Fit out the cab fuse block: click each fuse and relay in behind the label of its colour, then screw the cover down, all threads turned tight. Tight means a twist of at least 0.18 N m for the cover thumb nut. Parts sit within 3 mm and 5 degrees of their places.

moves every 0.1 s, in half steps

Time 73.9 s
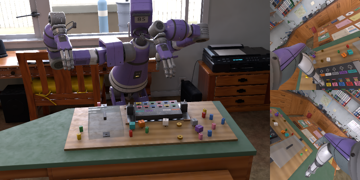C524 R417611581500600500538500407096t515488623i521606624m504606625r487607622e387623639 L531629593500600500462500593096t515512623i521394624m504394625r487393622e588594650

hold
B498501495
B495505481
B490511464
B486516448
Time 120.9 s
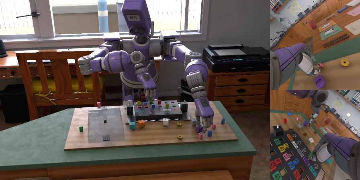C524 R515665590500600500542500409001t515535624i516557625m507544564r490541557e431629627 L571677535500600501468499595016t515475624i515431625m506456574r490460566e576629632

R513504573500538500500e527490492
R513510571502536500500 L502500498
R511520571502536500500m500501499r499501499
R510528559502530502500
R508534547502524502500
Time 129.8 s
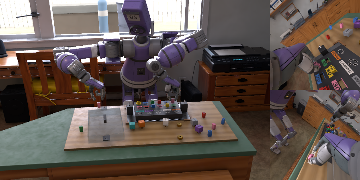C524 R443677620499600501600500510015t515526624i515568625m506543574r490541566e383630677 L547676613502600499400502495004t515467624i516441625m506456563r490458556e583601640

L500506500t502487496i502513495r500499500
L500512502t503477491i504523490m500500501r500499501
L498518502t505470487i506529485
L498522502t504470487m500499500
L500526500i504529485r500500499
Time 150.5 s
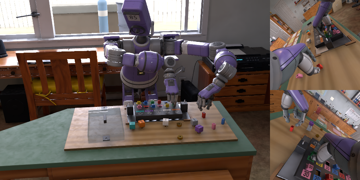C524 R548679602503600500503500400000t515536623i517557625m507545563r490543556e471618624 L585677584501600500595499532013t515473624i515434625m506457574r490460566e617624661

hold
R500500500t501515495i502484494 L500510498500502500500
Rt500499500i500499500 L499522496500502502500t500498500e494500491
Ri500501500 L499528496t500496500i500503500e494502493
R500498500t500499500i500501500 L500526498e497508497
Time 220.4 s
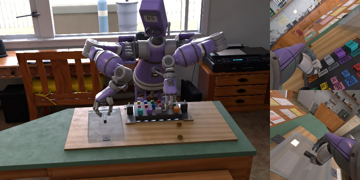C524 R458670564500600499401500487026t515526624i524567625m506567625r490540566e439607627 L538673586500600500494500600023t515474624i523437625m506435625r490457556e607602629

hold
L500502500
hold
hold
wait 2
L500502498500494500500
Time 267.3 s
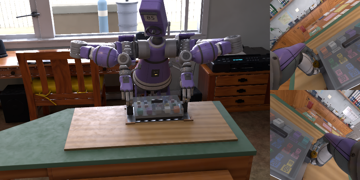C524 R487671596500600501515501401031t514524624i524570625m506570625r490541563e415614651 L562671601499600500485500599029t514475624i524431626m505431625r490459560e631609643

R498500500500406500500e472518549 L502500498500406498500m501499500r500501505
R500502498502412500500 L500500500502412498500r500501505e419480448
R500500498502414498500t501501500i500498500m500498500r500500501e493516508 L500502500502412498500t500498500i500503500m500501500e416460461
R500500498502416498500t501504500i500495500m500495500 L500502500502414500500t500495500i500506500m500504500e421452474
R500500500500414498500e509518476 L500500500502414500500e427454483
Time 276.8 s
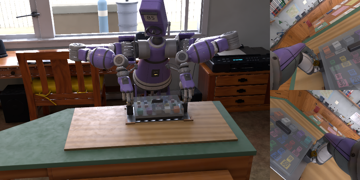C524 R487672596501600501511501401017t513530624i524562626m506560625r490540559e413618653 L562672601501600501487499599017t515469624i524436625m506438625r490459558e628604641

R502500500498610500500 L497502503500612502500e577528574
R504500499498602502500 L497502503500606502500m500506498r500499499
R502500500498592502500t505516496r500501498 L495502503500596502500
R502500498498586500500e572484434 L495502505500588502500
R503500497500582500500e567464449 L497502505501582504500i499508498r499499499
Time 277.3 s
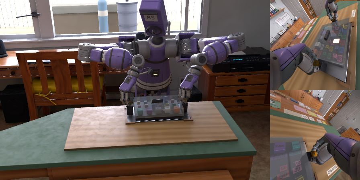C524 R487672596501600500431501428017t513529625i524561625m506560625r490542556e430613633 L562672601502600501568498573017t514469624i524436625m506438625r490458557e642610655

R503500497500580500500e569448461 L495502505501582504500
R502498500498572500500t505512497i499494498m500495498r500501500e566448472 L495502505501574504500t502492498i499506499m500505499e500536490
R502496498498546500500t502504499i500498499m500498499 L495498505500548502500t501497499i500502499m500502499r501500500
R502494498500512500500t500499500i500501500m500501500r500499500 L497496505500512502500t501500500i500499500m500499500r501501501
R502494498500470500500t501498500i500501500r500499500e484488514 L497496505500472500500t501500500i500498500m500498500
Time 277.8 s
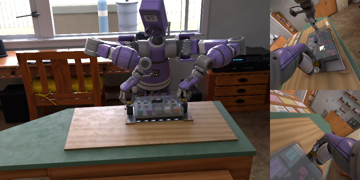C524 R487672596501600500409501459020t512528625i524563626m506562626r490542556e442604627 L562672601500600502590499543020t513471624i524436625m506436625r490458556e642615654

R502494498498438500500t501498500i500502500m500501500 L499498504500440498500t501500500i500497500m500498500
R500496500498422500500t501498500i500502500m500502500 L499498504498424498500t501501500i500496500m500498500e502488508
R500500500500418500500t500495500i500506500m500506499r500500502 L500500502498418498500t501503499i500494500m500498499e497506495
R502500500500414500500t501497500m500507499r500499505 L500500500498412500500t500503500m500499499
R500502500500408498500t502499500m500505500r500498506e420548568 L500498498498406500500i500495501
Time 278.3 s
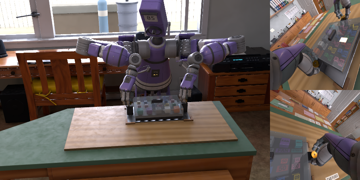C524 R488671596500600500461500408031t513523625i524569626m506569625r490541559e428606637 L562671602501600501538499592028t514474624i524430625m506432625r490458557e641613654

R498500500500396498500r500499506 L498498498500396500500i500499500
R496500501500394500500r500500505 L498500498500394500500t501501500i500502500m500499500r500501504
R498500500500400500500m500499500 L498500500500398498500r500501505
R500502500500408498500r500500502 L500500500500406498500m500499500r500502506e419482435
R500500500502412498500 L500500500500410498500r500501505
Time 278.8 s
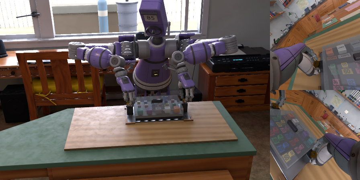C524 R487671596499600500551500414030t515524625i524569626m506569625r490540566e412617656 L562671601499600500448499586029t515475624i524431625m506431625r490460563e624608637

R498500498502414498500t500501500i500499500e493506514 L498500500502414498500t500501500r500500504e420466458
R500500498500414498500t500506500i500495500m500495500 L498502502502416498500t500496500i500504500m500504500r500500503e418450470
R502500500498414498500i500495500e508516480 L500500500502414498500e424454479
R502500500500420500500t500505500i500495500m500495500 L500500500502418498500i500504500m500504500e432462486
R500504500500448500500t500500499i500495500m500495500 L500502500500448500500t501497500i500505500m500504500
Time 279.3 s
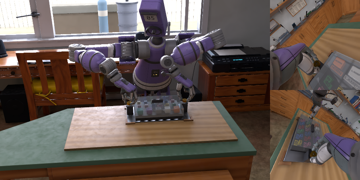C524 R487671596500600500596500472021t515528625i524564626m506564625r490540566e412620654 L562671601501600501404500527021t514471624i524435625m506435625r490460566e604599629

R500506500i500499500m500495500 L500506500500482500500t501500500i500499500m500504500e483492497
R500506502500496500500t500499500m500495500 Lt501502500i500499500m500505500
R500504500500504500500t500501500i500498500m500500499 L500504500500506500500t501499500i500502500m501500500
R500504500500536500500t501507499i500495499m500498499r500500499 L500504498500536500500t501493499i499506499m500502499r500500498
R498504500500568502500t501513497i499493498m500496498r500500497 L498504500500568500500t502488497i499508498m500504497r500500497
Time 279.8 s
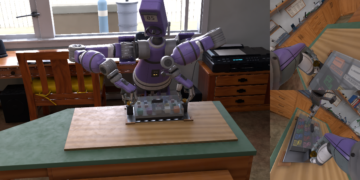C524 R487672596501600500591499459019t514528624i524561626m506561625r490540565e412620654 L562672601500600501408500540018t514470624i524436626m506438625r490460565e604597630

R498502502500582502500t502515496i499493498m500494498 L498502500500584502500t502487497i499507498m500506498
R500502502500588500500r500500497 L500500500500588502500t501487497i499509498m500506498r500500497
R500502500500588500500m500493497r500500497 L500500500500588500500t501488497r500500497
R500502500500590500500t505513496 L498502500500588500500r500500497
R502502500500592500500i498492497r500500497e522476459 L498502500500588502500r500500497
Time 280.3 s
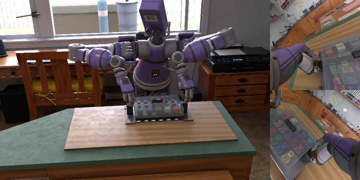C524 R487672596500600501540501408017t513529624i525561626m507560625r490540561e412620656 L562672601501600501460500592017t514469624i524436626m506438625r490460561e622599639

R502500500498596500500 L496502501502596502500e590542559
R502500502498604500500m499495498r500501497 L497502503502604502500r500499497
R502500502498606500500 L498502502500604502500
R502500500498594500500e575474421 L498502502501594504500
R502500500500584500500t505514497r500501499 L497502505503582503500r499499499
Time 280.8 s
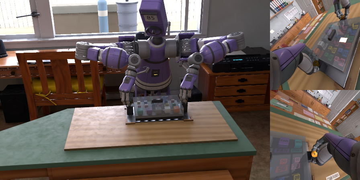C524 R487672596501600500446500416017t513528624i524561625m506560625r490541557e426612637 L562672601501600500554499584017t513469624i524436626m506437625r490459557e640609654

R502498500500580500500e570480444 L497502505502580502500
R504500499500578502500e570464455 L497502503502578502500e506524499
R504500499500576502500t505513497i499493498r500501499e571448467 L497502503503574503500t504490497i499507497r500499499e503548487
R504496499498554500500t503506499i499497499m500498499e549462481 L497498505503554503500t502495499i500503499m500502499
R502494498498524500500t500499500i500499500m500499500r500499500 L497496505t500499500i500499500m500499500r500501500
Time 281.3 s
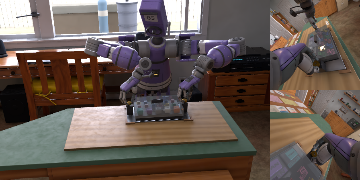C524 R487672596500600500407500462018t512529624i524562625m506562625r490543556e442604627 L562672601500600500593500538018t513470624i524437625m506438625r490457556e642616654

R502494498500482500500t501498500i500501500m500500499r500499501 L497494507502480500500t499500500i500498500m500498500r500501501
R502494498500442500500t501497500i500501500m500501500e465492526 L499496504504442499500t500501499i500497500m500498500
R502496500498422500500t501497500i500502500m500502500 L499500504502420500500m500498500e502486508
R500498500498418500500t501496500i500504500m500503500 L498500502502414500500t501503500i500495501m500497500
R500500500500412498500t501498500i500505500m500506500r500499504e424534557 L500500500500412500500t501504500i500493500m500496499r500501504
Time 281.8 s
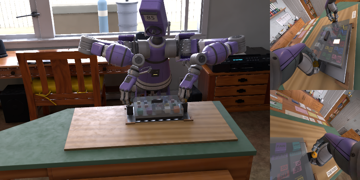C524 R487671596500600500438500421025t513525624i524564625m506564625r490542557e432603634 L562671602501600501561499579024t513472624i524434625m506432626r490458557e643613655

R500502500502406500500t502499500i500505500m500506500r500499505 L500500498500406498500t501503501r500501505
R498502500500398500500m501504500r500499506 L500500498500396498500t502502500m500499499r500501506
R498500500500394500500t501501500r500499505 L500500498498392498500i500501500r500500505
R498500500500402498500 L500500498498400498500t501501500m500501500e422478429
R498500500500406498500r500500502 L500500498500406498500r500500502
